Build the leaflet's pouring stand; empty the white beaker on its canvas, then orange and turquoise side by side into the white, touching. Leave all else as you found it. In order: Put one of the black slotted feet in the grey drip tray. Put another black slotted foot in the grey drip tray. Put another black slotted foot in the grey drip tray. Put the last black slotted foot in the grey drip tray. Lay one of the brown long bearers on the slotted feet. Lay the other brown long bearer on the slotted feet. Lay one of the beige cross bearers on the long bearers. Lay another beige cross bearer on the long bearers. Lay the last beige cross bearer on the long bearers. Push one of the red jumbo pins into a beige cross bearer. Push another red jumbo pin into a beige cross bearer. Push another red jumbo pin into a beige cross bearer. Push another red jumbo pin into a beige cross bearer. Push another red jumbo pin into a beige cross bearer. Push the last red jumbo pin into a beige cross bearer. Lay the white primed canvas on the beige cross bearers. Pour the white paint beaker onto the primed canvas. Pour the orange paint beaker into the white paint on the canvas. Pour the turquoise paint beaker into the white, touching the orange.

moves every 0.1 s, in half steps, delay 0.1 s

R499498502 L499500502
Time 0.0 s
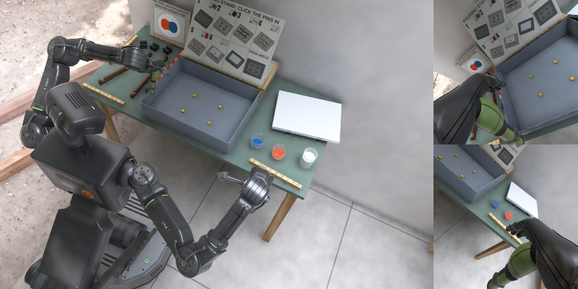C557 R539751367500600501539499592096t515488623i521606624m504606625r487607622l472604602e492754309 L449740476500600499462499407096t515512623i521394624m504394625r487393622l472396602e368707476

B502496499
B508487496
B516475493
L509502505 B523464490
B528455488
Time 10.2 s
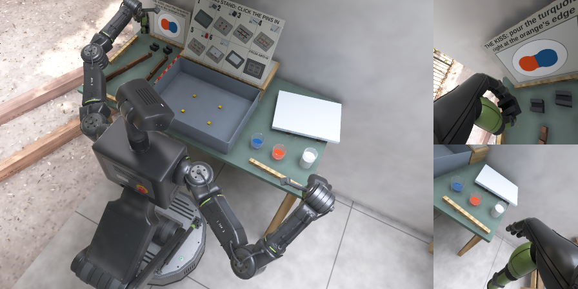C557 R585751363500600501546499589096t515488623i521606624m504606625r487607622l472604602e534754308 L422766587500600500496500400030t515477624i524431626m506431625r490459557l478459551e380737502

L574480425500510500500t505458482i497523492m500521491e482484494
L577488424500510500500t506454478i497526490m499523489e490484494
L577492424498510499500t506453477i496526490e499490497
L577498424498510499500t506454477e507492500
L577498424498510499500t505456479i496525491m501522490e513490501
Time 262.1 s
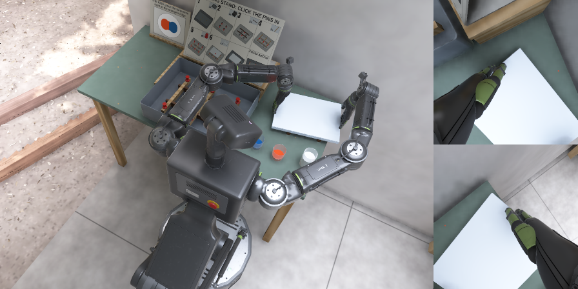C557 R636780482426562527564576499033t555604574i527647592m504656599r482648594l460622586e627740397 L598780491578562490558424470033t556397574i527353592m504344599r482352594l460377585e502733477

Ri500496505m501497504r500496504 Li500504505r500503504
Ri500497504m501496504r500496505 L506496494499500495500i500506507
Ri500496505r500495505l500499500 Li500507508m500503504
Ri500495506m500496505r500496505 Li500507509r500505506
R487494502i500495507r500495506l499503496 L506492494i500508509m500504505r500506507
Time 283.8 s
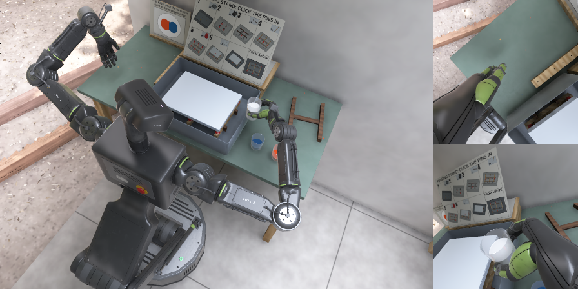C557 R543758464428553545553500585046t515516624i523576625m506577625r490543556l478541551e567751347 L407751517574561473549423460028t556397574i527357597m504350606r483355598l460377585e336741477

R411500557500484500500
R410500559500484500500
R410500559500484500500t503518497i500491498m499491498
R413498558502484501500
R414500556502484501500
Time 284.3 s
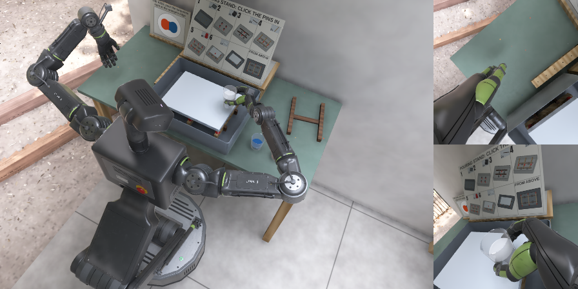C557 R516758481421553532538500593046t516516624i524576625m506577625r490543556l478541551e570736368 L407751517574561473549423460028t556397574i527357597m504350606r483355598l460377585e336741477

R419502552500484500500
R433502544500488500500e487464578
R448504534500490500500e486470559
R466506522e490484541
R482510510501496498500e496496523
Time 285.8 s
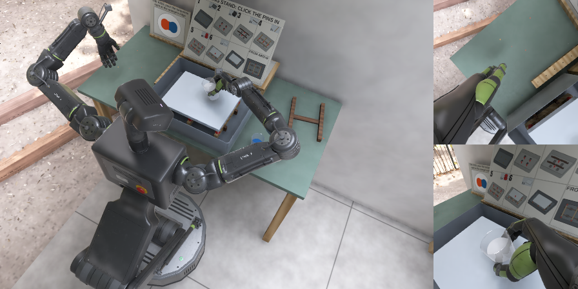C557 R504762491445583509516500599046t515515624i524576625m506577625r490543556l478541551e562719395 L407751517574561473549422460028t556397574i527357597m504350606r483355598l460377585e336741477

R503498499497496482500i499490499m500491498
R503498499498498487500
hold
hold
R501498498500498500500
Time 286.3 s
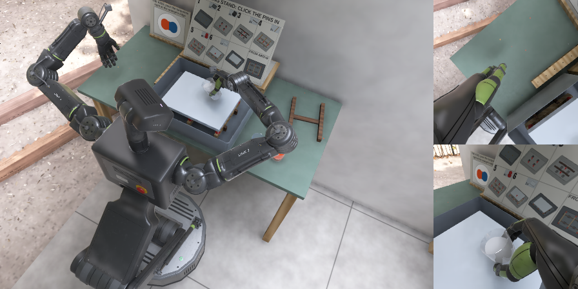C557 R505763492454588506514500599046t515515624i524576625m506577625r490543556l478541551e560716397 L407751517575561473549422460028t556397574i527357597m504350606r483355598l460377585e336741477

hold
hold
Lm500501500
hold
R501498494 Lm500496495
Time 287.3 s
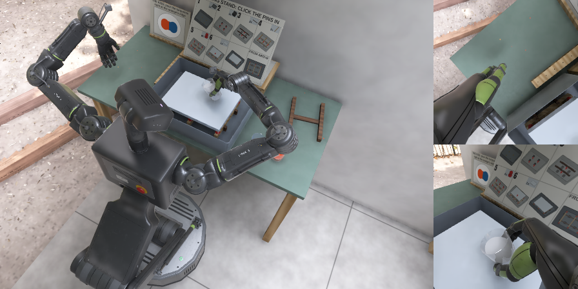C557 R505763491460591505511500599046t515515624i524576625m506577625r490543556l478541551e559715397 L407751517574561473549422460028t556397574i527357597m504350606r483355598l460377585e336741477

R497500505498490464500
R497500505499490467500e466466522
R499500502498490471500
R500500500499492474500
R500500500500494479500
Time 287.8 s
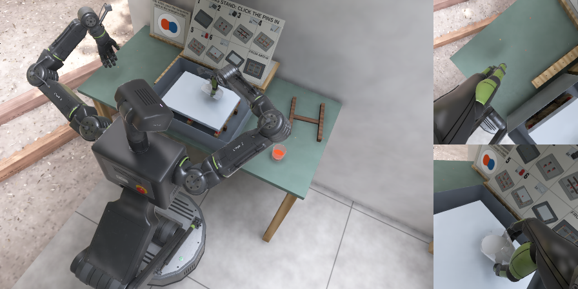C557 R505764493484599501503500600046t515515624i524576625m506577625r490543556l478541551e552708403 L407751517575561473549422460028t556397574i527357597m504350606r483355598l460377585e336741477

R498500499500496484500
R498500499500496488500
R498500499501496491500
R500500500500498493500
R499500497500498493500
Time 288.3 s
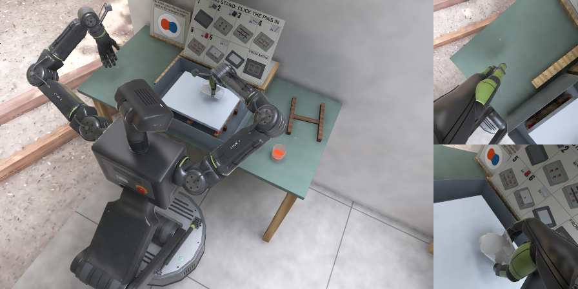C557 R505765493495600500500500600046t515515624i524576625m506577625r490543556l478541551e549705405 L407751517574561473549422460028t556397574i527357597m504350606r483355598l460377585e336741477

R498498499501498491500
R498498499501498491500
R498498499501498491500
R501500498500498493500
R501500498500496493500
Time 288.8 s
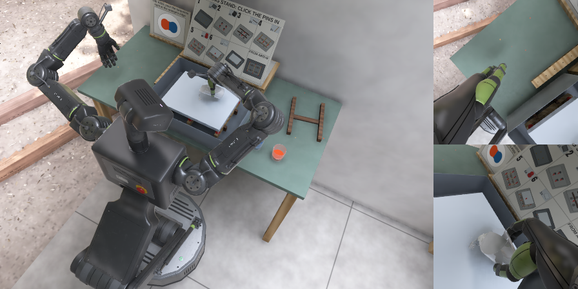C557 R505765493504600500497500600046t515515624i524576625m506577625r490543556l478541551e546703406 L407751517575561473549422460028t556397574i527357597m504350606r483355598l460377585e336741477

R500500500501496491500 Lm500501500
R498500499501498491500 Lm500497496
R498500496502498492500
R499500497502498492500e486488504
R500500500501498491500
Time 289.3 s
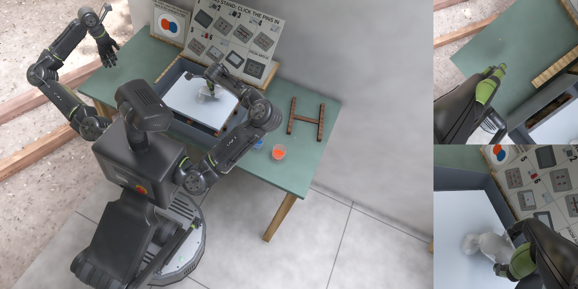C557 R505766493511599501495500600046t515515624i524576625m506577625r490543556l478541551e544701407 L407751517575561473549422460028t556397574i527357597m504350606r483355598l460377585e336741477

R498498499500498493500
R498498499500496493500
R498500499501496491500
R498500499502498492500
R498500499502498492500
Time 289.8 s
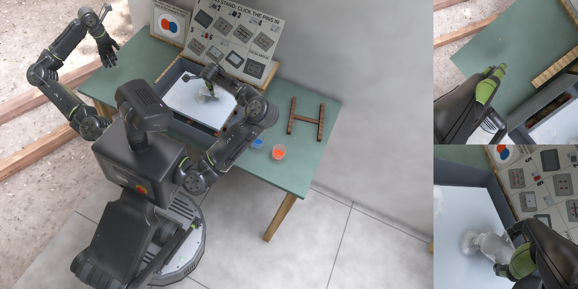C557 R504766494519598501493500600046t515515624i524576625m506577625r490543556l478541551e541700408 L407751517575561473549422460028t556397574i527357597m504350606r483355598l460377585e336741477

R499500497501498491500
R499500497501498491500
R497500498501498491500
R498500499501496491500
R498498499501496491500
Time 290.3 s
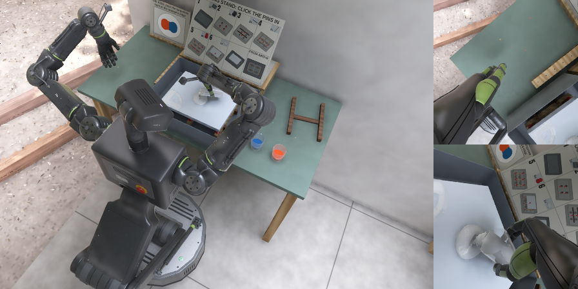C557 R504767494527596503490500599046t515515624i524576625m506577625r490543556l478541551e538698410 L407751517575561473549422460028t556397574i527357597m504350606r483355598l460377585e336741477

R499498497501498494500
R499498497501498494500
R498498499501498491500
R498498499501498491500
R497498498502498492500
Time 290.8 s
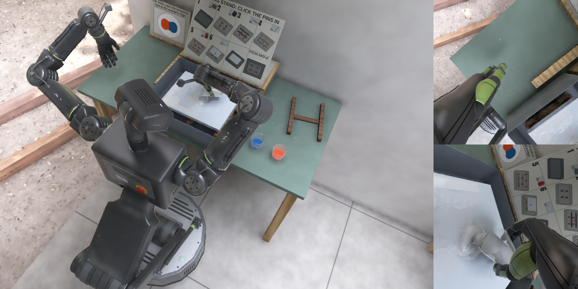C557 R503767494534594504488500599046t515515624i524576625m506577625r490543556l478541551e535697411 L407751517574561473549422460028t556397574i527357597m504350606r483355598l460377585e336741477

R497498498502498492500
R498498499501496491500
R499498497501496491500e483490502
R499498497502498492500
R497498498502498492500
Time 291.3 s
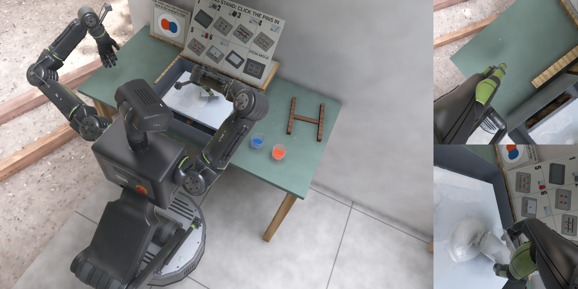C557 R503766494541591506486500599046t515515624i524576625m506577625r490543556l478541551e532694411 L407751517574561473549422460028t556397574i527357597m504350606r483355598l460377585e336741477

R497498498501498491500
R498498499501498491500
R498498499502498492500
R499498497502496492500
R499496497502496492500
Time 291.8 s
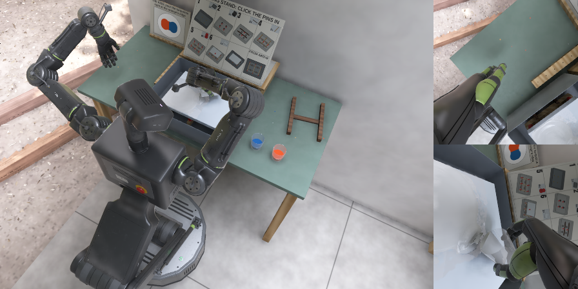C557 R502766495548587508483500599046t515515624i524576625m506577625r490543556l478541551e529693412 L407751517575561473549422460028t556397574i527357597m504350606r483355598l460377585e336741477

R497496498501498494500
R497496498501498494500
R497496498501496491500e498502508
R497496498504496486500e501508514
R495496497504496481500e499512518
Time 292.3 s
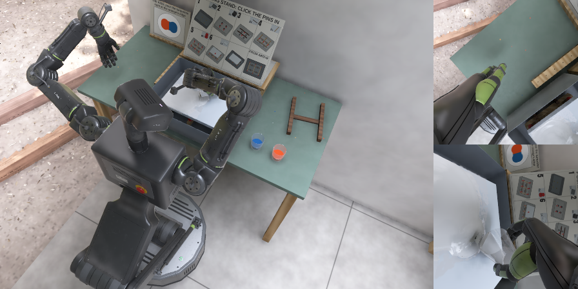C557 R501765495555583511481500598046t515515624i524576625m506577625r490543556l478541551e527693414 L407751517575561473549422460028t556397574i527357597m504350606r483355598l460377585e336741477

R492494498504494477500e495510520
R488490497505492475500e491508520
R488488497507490472500e485506521
R487488495508490470500e483506520
R487484495509490468500e481504521
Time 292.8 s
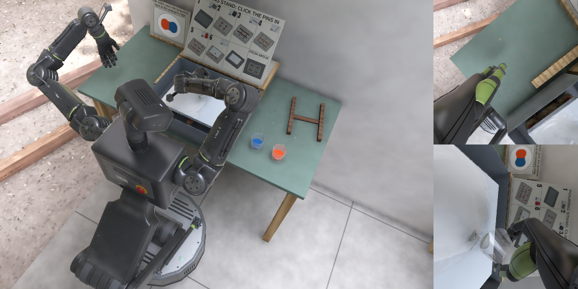C557 R499762495572566520473500596046t515515624i524576625m506577625r490543556l478541551e525695419 L407751517575561473549422460028t556397574i527357597m504350606r483355598l460377585e336741477

R487480495509490468500e471496513
R485474494511490469500
R485472494511490469500
R488470493510490471500e473492503
R490472494508492475500e488502509
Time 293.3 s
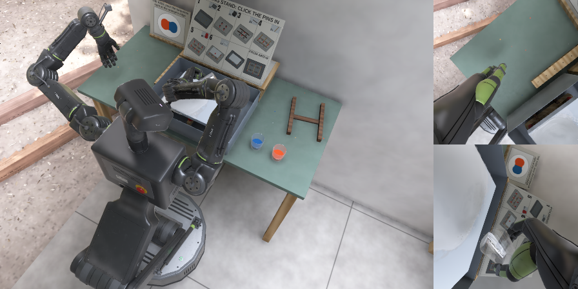C557 R495755494585541532465500593046t515515624i524576625m506577625r490543556l478541551e517693420 L406751517575561473549422460028t556397574i527357597m504350606r483355598l460377585e336741477

R496484495506496485500e495504509
R501494498503498495500
hold
hold
hold
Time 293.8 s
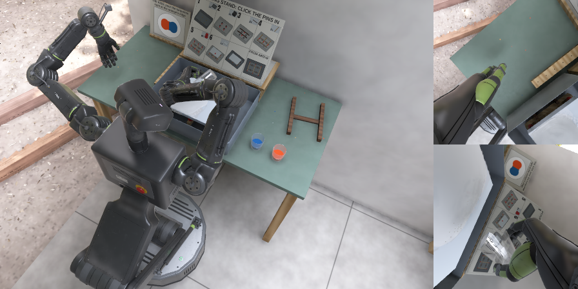C557 R495753494587534535462500593046t515515624i524576625m506577625r490543556l478541551e517693421 L407751517574561473549422460028t556397574i527357597m504350606r483355598l460377585e336741477

hold
hold
hold
hold
hold
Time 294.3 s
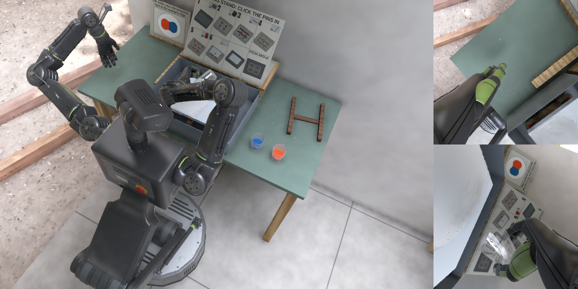C557 R495753494587534535462500593046t515515624i524576625m506577625r490543556l478541551e517693421 L407751517575561473549422460028t556397574i527357597m504350606r483355598l460377585e336741477

hold
Lm500501500
Lm500497496
hold
hold
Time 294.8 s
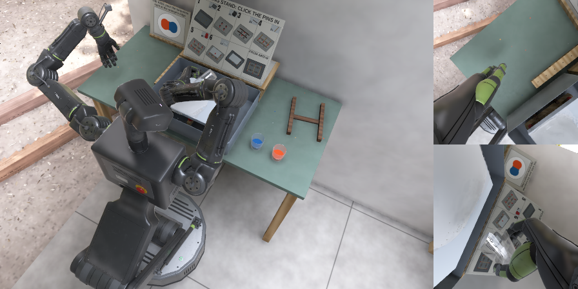C557 R495753494587534535462500593046t515515624i524576625m506577625r490543556l478541551e517693421 L407751517575561473549422460028t556397574i527357597m504351607r483355598l460377585e336741477

hold
hold
hold
hold
hold
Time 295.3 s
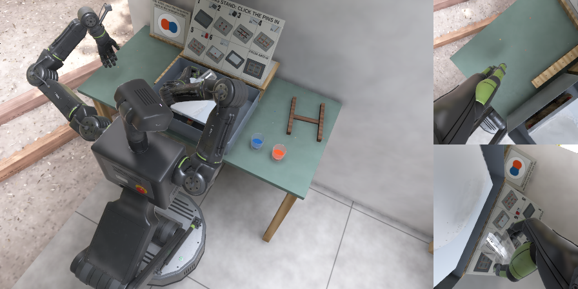C557 R495753494587534535462500593046t515515624i524576625m506577625r490543556l478541551e517693421 L407751517575561473549422460028t556397574i527357597m504350606r483355598l460377585e336741477

hold
hold
hold
hold
R503500499499502506500
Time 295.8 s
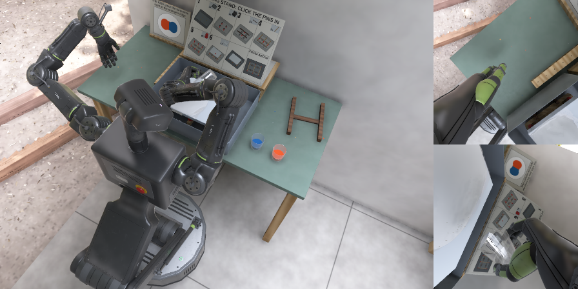C557 R495753494587535535463500593046t515515624i524576625m506577625r490543556l478541551e517693421 L407751517575561473549422460028t556397574i527357597m504350606r483355598l460377585e336741477

R505504499496504511500
R509506501494506518500
R512510503493508524500
R517514503490508529500
R520514502490510533500
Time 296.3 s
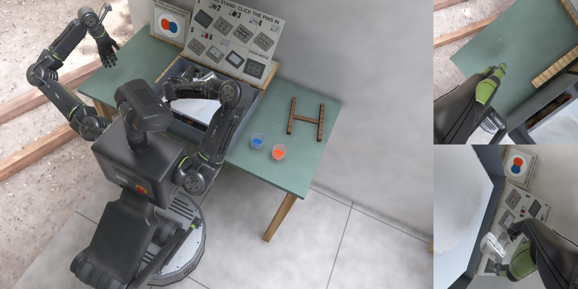C557 R497756494581551528468500595046t515515624i524576625m506577625r490543556l478541551e524696421 L407751517575561473549422460028t556397574i527357597m504350606r483355598l460377585e336741477

R517512503489510535500
R517514503489512535500
R516512500491512534500
R517508498493510535500
R517506498493510535500e539520486
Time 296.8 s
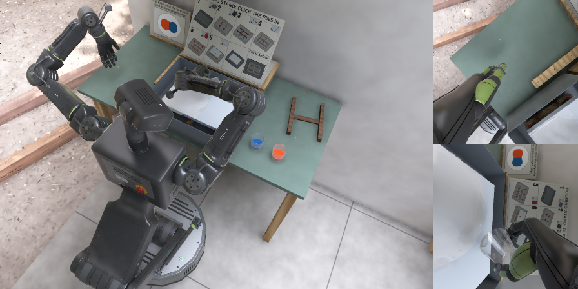C557 R500761495562577515478499597046t515515624i524576625m506577625r490543556l478541551e535703419 L407751517575561473549422460028t556397574i527357597m504350606r483355598l460377585e336741477

R517506498492512537500e536520486
R515504497493512535500
R514500499495510536500
R514498496495510536500
R515494495495512536500
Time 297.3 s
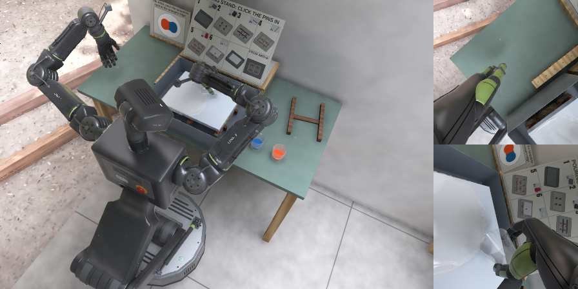C557 R503763494534594504488500599046t515515624i524576625m506577625r490543556l478541551e546709415 L407751517575561473549422460028t556397574i527357597m504350606r483355598l460377585e336741477

R512494495498512536500
R512492495498510536500
R510492494498510536500
R509492493499512537500e528522477
R509492493499512537500
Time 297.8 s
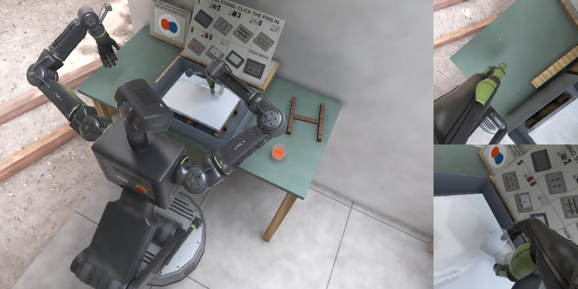C557 R505762493501600501498500600046t515515624i524576625m506577625r490543556l478541551e554716410 L407751517575561473549422460028t556397574i527357597m504350606r483355598l460377585e336741477

R509490493500510532500
R506490494500508528500
R503490495501506522500
R506490494501506514500
R511490490499506509500
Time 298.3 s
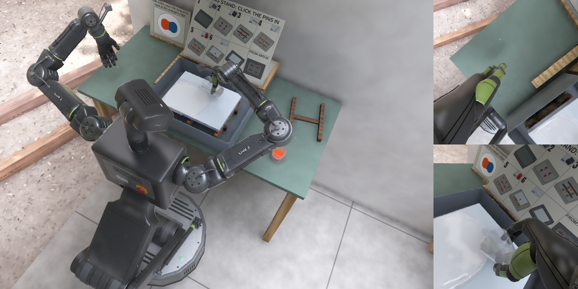C557 R505759492478597502506500600046t515515624i524576625m506577625r490543556l478541551e560721405 L407751517574561473549422460028t556397574i527357597m504350606r483355598l460377585e336741477

R526492480503506506500
R543494470505508507500
R566494455506512510500e533522429
R579496444505516512500e534528411
R587496438506518513500
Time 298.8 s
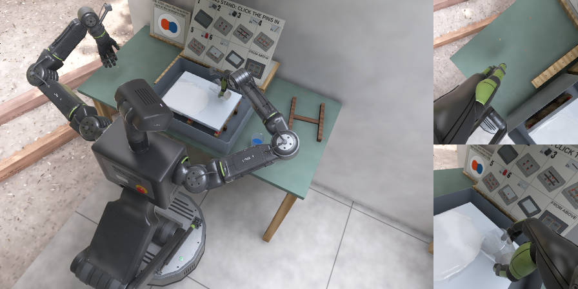C557 R520758482469595509518497598046t515515624i524576625m506577625r490543556l478541551e567726390 L407751517575561473549422460028t556397574i527357597m504350606r483355598l460377585e336741477

R593498436507518516500
R594498435507518516500
R594500435505518515500
R594500435506518513500
R593498436508518514500
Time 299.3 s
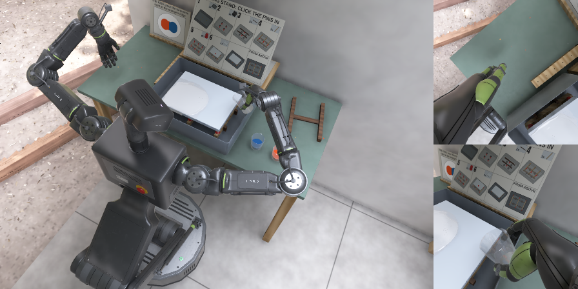C557 R543758467459589520533494594046t515515624i524576625m506577625r490543556l478541551e571742363 L407751517575561473549422460028t556397574i527357597m504350606r483355598l460377585e336741477

R593500436507518516500
R593500436505518515500
R595500437505520515500
R593500436508520514500
R593502436508518514500
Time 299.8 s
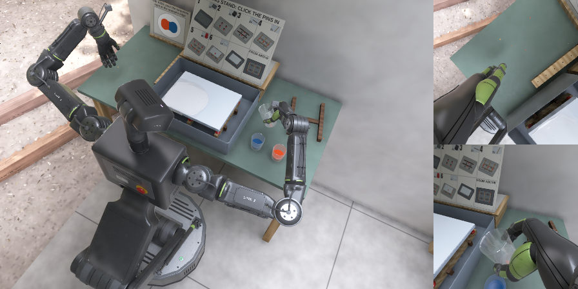C557 R568758450452581534550493586046t515515624i524576625m506577625r490543556l478541551e566753344 L407751517575561473549422460028t556397574i527357597m504350606r483355598l460377585e336741477

R592502438507518516500
R592504438507520516500e483528469 Le500498500
R592510438507520516500e485528475 Lm500501500
R592514438508520514500 Lm500497496
R589522439507522516500
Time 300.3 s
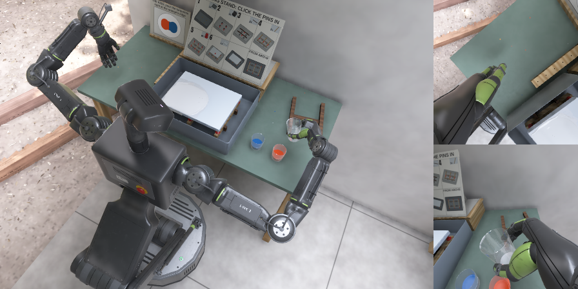C557 R593760433448570549566496575046t515515624i524576625m506577625r490543556l478541551e561760336 L407751517574561473549423460027t556397574i527357597m504352608r483355598l460377585e336741476

R582532444509522517500
R570542451511522516500
R548552466509520512500
R525564482508516510500e479524476
R509576493509516508500e478534478
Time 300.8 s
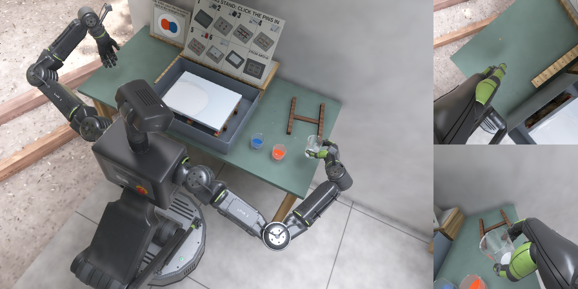C557 R609772422450558564579499562046t515515624i524576625m506577625r490543556l478541551e557765330 L407751517574561473549423460028t556397574i527357597m504350606r483355598l460377585e336741476

R501582498509514508500e475532476
R497574501506510506500
R498560499502506504500
R499538502
R499522502
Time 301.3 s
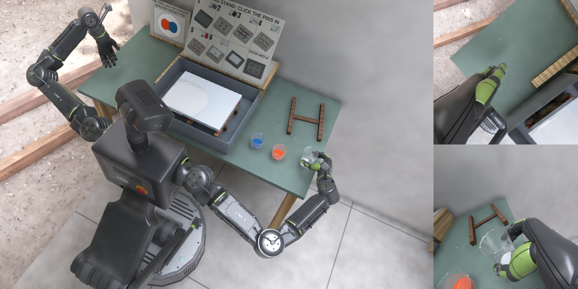C557 R609790422453553571583500555046t515515624i524576625m506577625r490543556l478541551e553770326 L407751517574561473549423460028t556397574i527357597m504350606r483355598l460377585e336741476

hold
R500502500
hold
hold
Rt500514498i499493499m500493499
